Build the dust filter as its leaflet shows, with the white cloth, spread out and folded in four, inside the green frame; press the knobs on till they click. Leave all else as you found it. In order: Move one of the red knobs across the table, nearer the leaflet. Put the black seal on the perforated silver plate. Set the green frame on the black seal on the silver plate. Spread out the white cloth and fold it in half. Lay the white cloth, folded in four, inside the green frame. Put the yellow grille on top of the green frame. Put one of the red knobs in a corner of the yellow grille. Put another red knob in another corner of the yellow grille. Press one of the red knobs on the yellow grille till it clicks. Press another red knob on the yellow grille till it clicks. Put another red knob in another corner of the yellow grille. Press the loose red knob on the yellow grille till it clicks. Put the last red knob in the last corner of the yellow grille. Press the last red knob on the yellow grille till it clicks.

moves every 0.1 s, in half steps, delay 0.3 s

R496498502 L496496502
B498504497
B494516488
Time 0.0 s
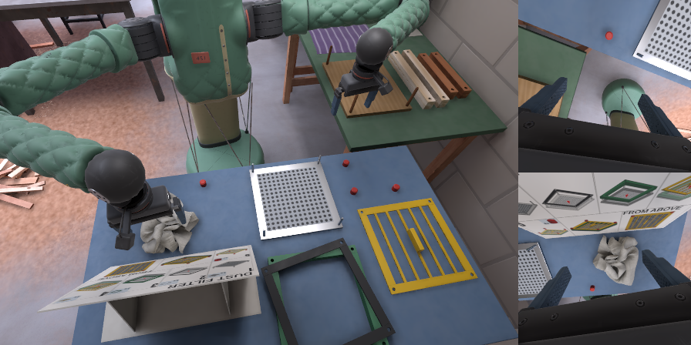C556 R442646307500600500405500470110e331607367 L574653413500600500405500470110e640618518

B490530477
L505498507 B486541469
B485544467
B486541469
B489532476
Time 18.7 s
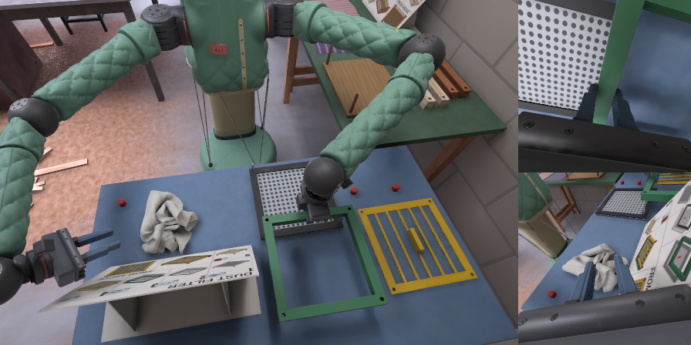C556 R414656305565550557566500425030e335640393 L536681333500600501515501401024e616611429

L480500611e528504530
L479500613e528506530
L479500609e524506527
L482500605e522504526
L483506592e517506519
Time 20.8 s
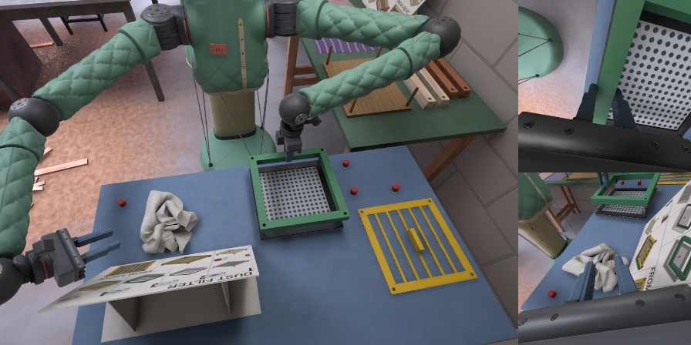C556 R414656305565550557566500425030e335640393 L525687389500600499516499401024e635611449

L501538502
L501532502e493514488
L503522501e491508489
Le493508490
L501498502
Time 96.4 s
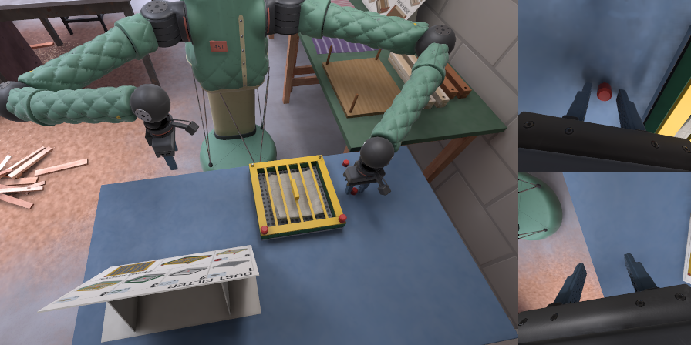C556 R436662368500600500516500401060e319636405 L583703365500600500401500484021e650629471

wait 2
L499480503
L497460503
L491434510
L482416519e497470497
L469410530
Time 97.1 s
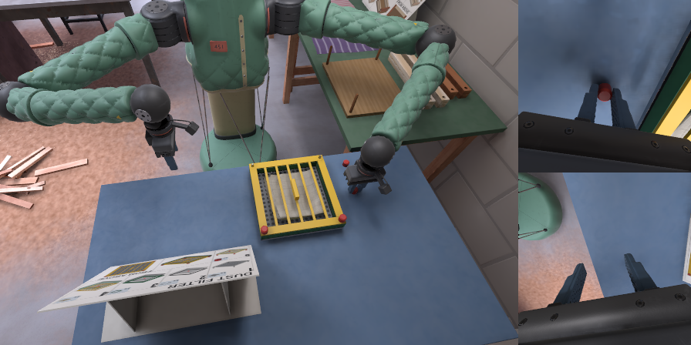C556 R436662368500600500516500401060e319636405 L583700365500600500401500484021e650628471

L457416542
L445442556
L437470566
L433492572e499496498
L431504573e498498494
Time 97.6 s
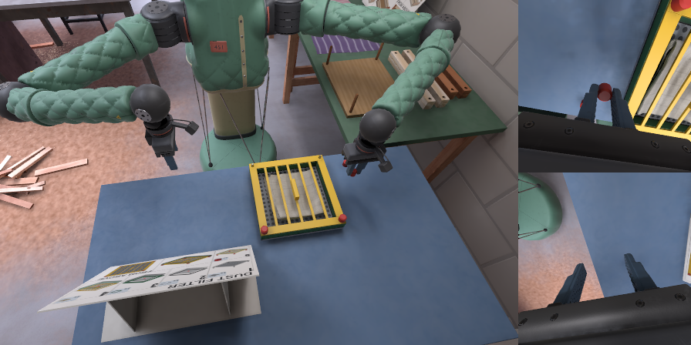C556 R436662369500600500516500401060e319636405 L574680374500600500401500484021e651621475

L435516567e495504489
L445526556e497514488
L464524539e495510487
L477518527
L488508514
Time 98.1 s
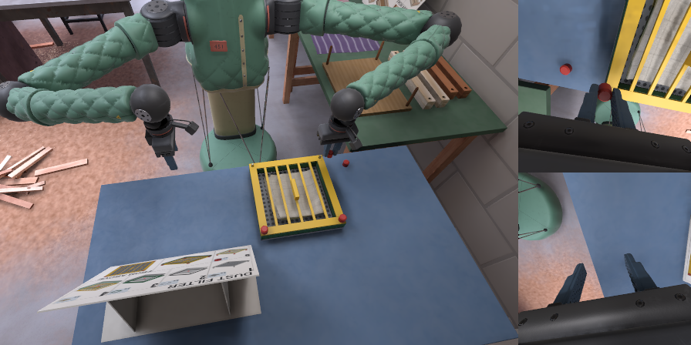C556 R436662369500600500516500401060e319636405 L559681389500600500401500484021e651620475

hold
hold
hold
L500504500
L503510501
L501516502
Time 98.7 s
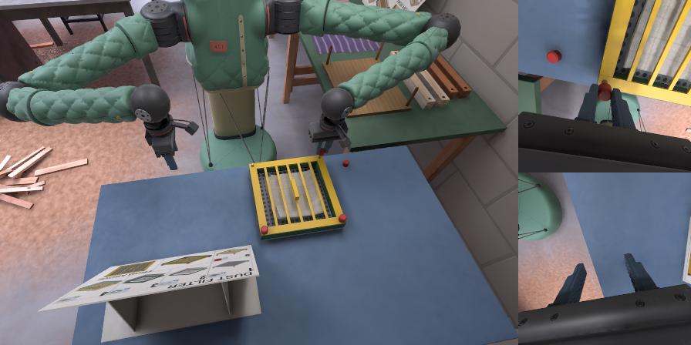C556 R436662368500600500516500401060e319636405 L555685394500600500401500484021e651621475

L501518502
L499516503
L499512503500500500510
hold
hold
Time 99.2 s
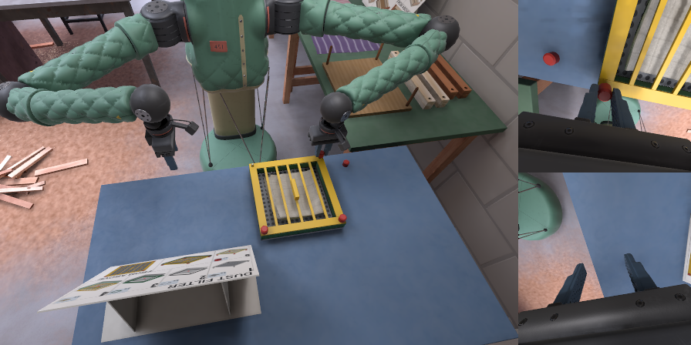C556 R436662368500600500516500401060e319636405 L555689394500600500401500484021e651623475

hold
hold
L500490500
L500480500
L498476501
L499478503
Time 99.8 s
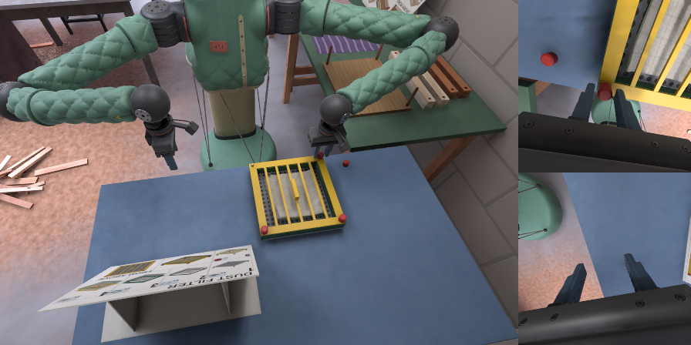C556 R436662368500600500516500401060e319636405 L555690394500600500401500484031e651624475

L499486503
hold
hold
L501498502500500500469
hold
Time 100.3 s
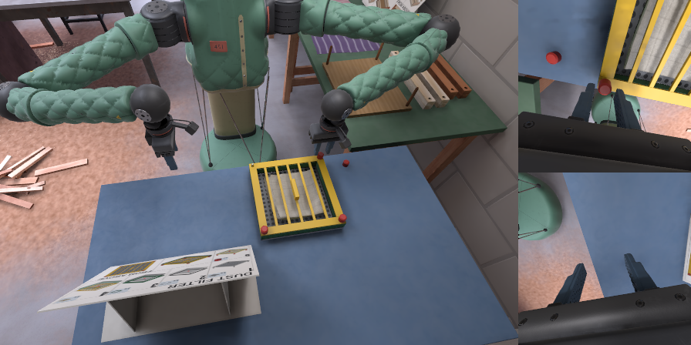C556 R436662368500600500516500401060e319636405 L555686394500600500401500484031e651622475

hold
hold
L498498501
L498504501
L498510501
L499518503
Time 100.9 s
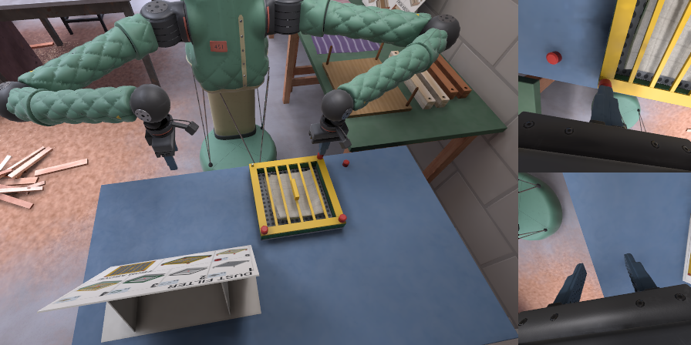C556 R436662368500600500516500401060e319636405 L555686394500600500401500484000e651622475

L499524503
L499530503
L499534503
hold
hold
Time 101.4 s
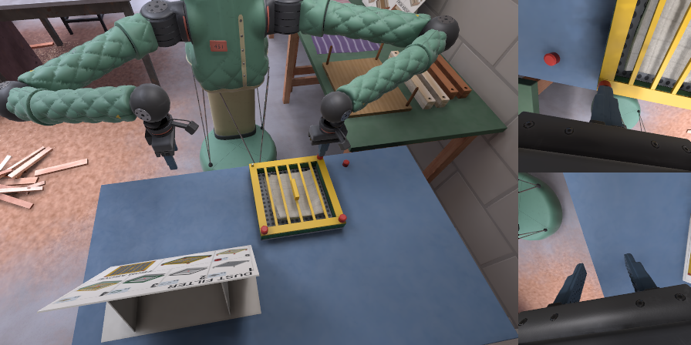C556 R436662369500600500516500401060e319636405 L555688394500600499401500484000e651623475

hold
hold
L500520504e498500494
L502504504501500502540e499496498
L510478504500500500540
L525456502500500500540
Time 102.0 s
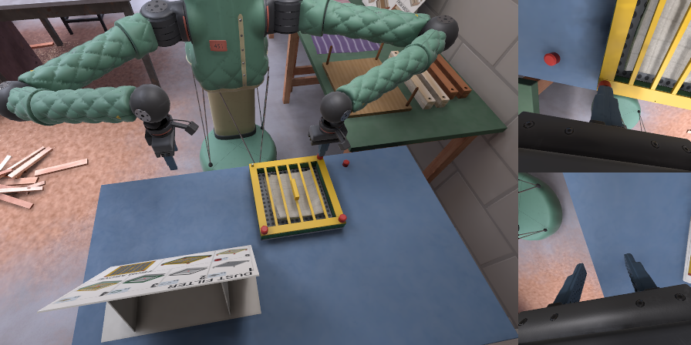C556 R436662369500600500516500401060e320637405 L555688394500600500401500484000e651624474

L550460505498500501531
L575484507
L592506507
L590514503e518514553
L571514503e512508538
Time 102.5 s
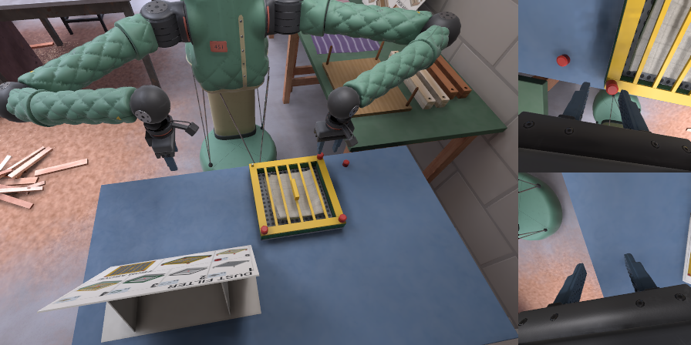C556 R436662368500600500516500401060e319636405 L560682393500600500401500484046e653622480

L546506502e503504518
L520502502
hold
L498496501
hold
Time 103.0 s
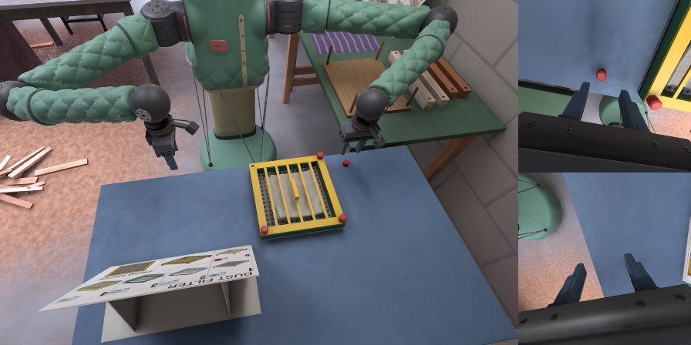C556 R437662369500600500516500401060e319636405 L580685394499600500401499484046e658624494

L499500503
L499510503
L499524503
L498544501
L498556501
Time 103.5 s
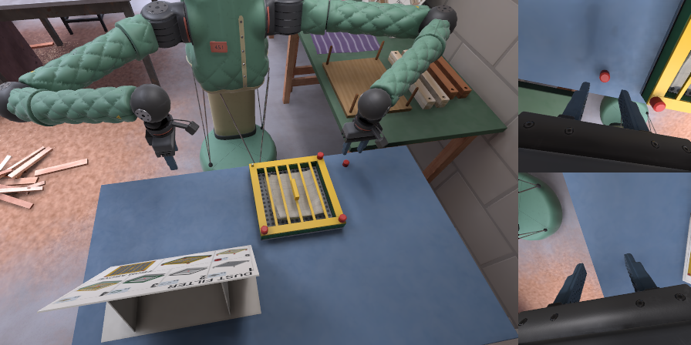C556 R437662368500600500516500401060e320637405 L581685394500600500401499484046e658625495

L499560503
L499550503
L499534503499500498500e494506481
L498516501
L496504502
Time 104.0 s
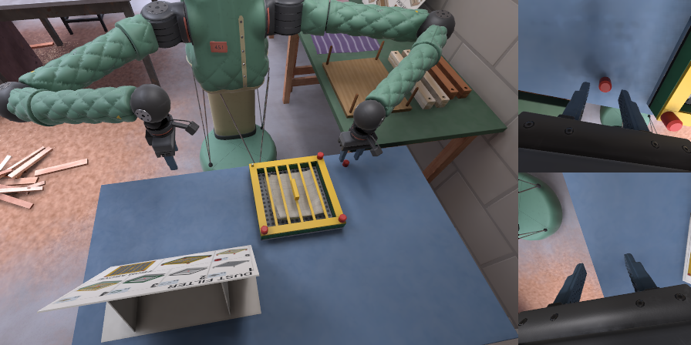C556 R437662368500600500516500401060e320637405 L581697394500600500401500484046e658629494

hold
hold
L498496501500500500460
L499498503500500500460
L499498503500500500460
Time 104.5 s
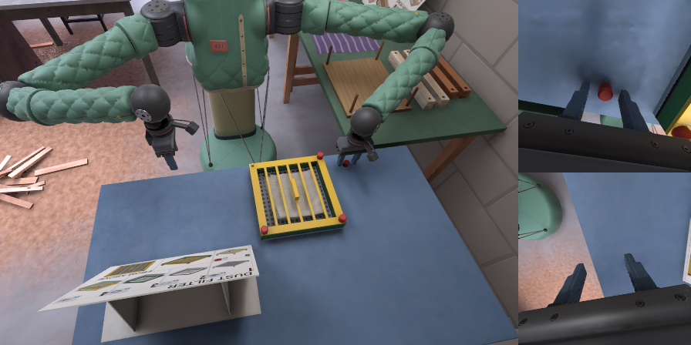C556 R436662368500600500516500401060e319636405 L581703394500600500401500484046e658629493

L499496503500500500460
L498496501500500500479
hold
hold
hold
L498480501
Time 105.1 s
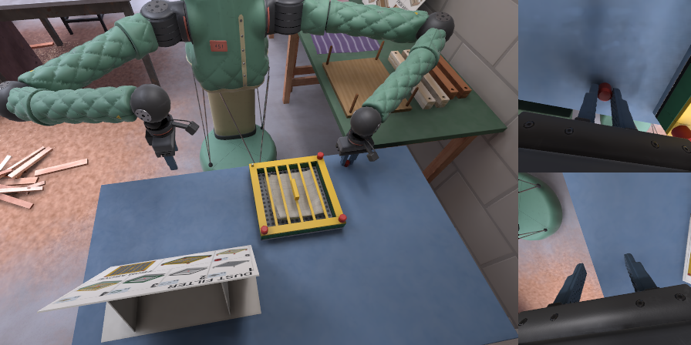C556 R437662368500600500516500401060e319636405 L581703395500600500401500484021e658629493

L496460502
L487432501
L473414498
L455408495e488468462
L439418493e481466445
L423444492e475472430
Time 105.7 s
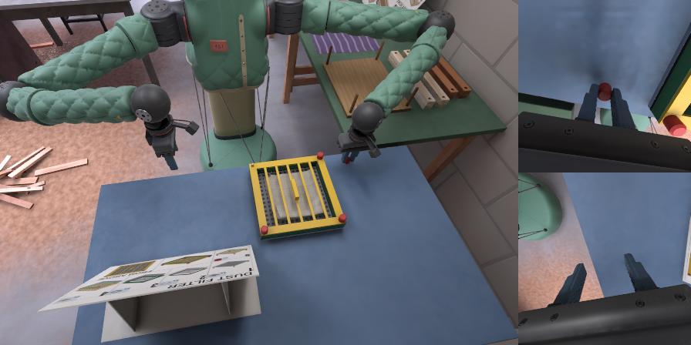C556 R437662368500600500516500401060e319636405 L580696394500600500401500484021e658628494

L407466491e470478419
L398486489
L391494488
L391500490
L391500490e449488404
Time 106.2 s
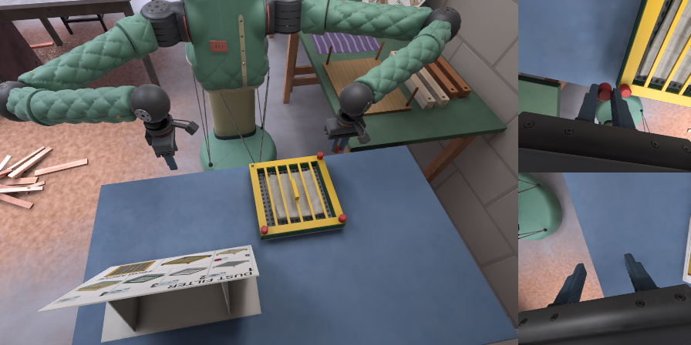C556 R436662368500600500516500401060e319636405 L564679392500600500401500484021e654620481

L391500490
L391498490
L389500490
L389502489e425494404
L393502489e423492411
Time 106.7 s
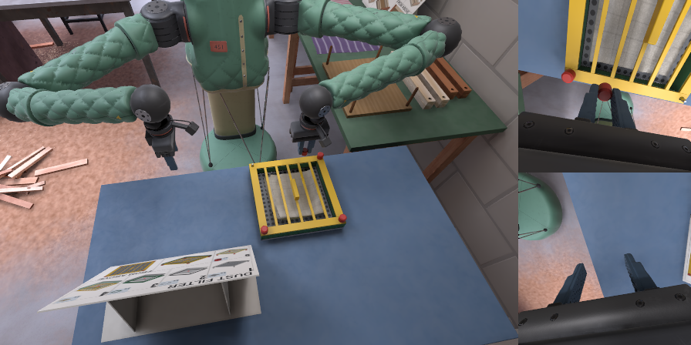C556 R436662368500600500516500401060e319636405 L536679389500600500401500484021e641616457

L398502489e424500417
L412514492e431508429
L427522492
L450522495
L470518500
